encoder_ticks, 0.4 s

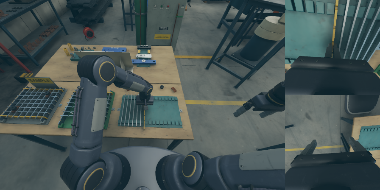R joints 21 -1 -19 98 -17 71 -36, 294 -489 258, 0 0 -100, 0 100 0, 110. L joints -26 56 -1 95 -27 41 48, 449 -2 29, -1 0 -100, 0 100 0, 5. Torso joints 522. Base. Camera 47 0 723, 60 2 -80, 3 -100 0
2290,2036,1837,3165,1859,2851,1639,110,1752,2684,2039,3132,1743,2517,2590,5,522,0,0,2048

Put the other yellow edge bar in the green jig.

2290,2035,1837,3165,1859,2850,1639,110,1742,2570,2041,3160,1781,2597,2607,0,522,0,0,2048
